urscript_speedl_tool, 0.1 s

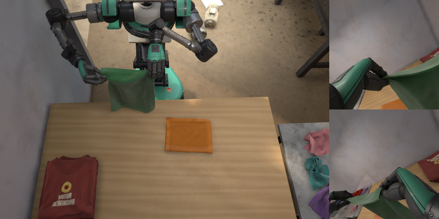R -281 945 578, 97 17 -15, -14 -4 -99, 0, tips 14 37 125, 22 51 126, 4 50 126, -13 47 122, -28 49 110. L -59 933 582, -6 84 -53, -5 53 85, 0, tips 16 -39 125, 22 -54 127, 4 -54 127, -13 -47 122, -28 -49 109. Base. Camera 2176, 0 92 40, 100 0 0

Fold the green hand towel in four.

speedl(in_tool([-0.014, -0.017, -0.002, -0.06, -0.16, -0.05]), a=5) # right
rq_move(255) # right
set_thumb([0.000, 0.000, 0.000]) # right
set_index([0.000, 0.000, 0.000]) # right
set_middle([0.000, 0.000, 0.000]) # right
set_ring([0.000, 0.000, 0.000]) # right
set_little([0.000, 0.000, 0.000]) # right
speedl(in_tool([-0.005, 0.009, -0.021, 0.06, -0.12, 0.08]), a=5) # left
rq_move(255) # left
set_thumb([0.000, 0.000, 0.000]) # left
set_index([0.000, 0.000, 0.000]) # left
set_middle([0.000, 0.000, 0.000]) # left
set_ring([0.000, 0.000, 0.000]) # left
set_little([0.000, 0.000, 0.000]) # left
set_base([0.000, 0.000, 0.00])
